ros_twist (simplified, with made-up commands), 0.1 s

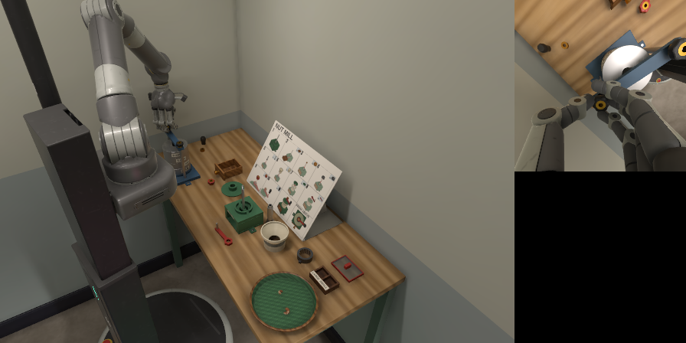R 408 436 1007, 0 0 -100, -78 -63 0, 22, tips 0 -22 174, 30 -6 172, 0 23 179, -30 6 177. Camera -253 -948 1863, 52 61 -60, 76 -65 -1

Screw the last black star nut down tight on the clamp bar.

twist: {linear: {x: 0.000, y: 0.000, z: 0.000}, angular: {x: 0.00, y: 0.00, z: 0.00}}
gripper: {position: 0.007}
thumb: {thumb_x: 0.000, thumb_y: 0.016, thumb_z: -0.007}
index: {index_x: 0.000, index_y: 0.000, index_z: 0.000}
middle: {middle_x: 0.000, middle_y: -0.013, middle_z: 0.000}
ring: {ring_x: 0.000, ring_y: 0.000, ring_z: 0.000}
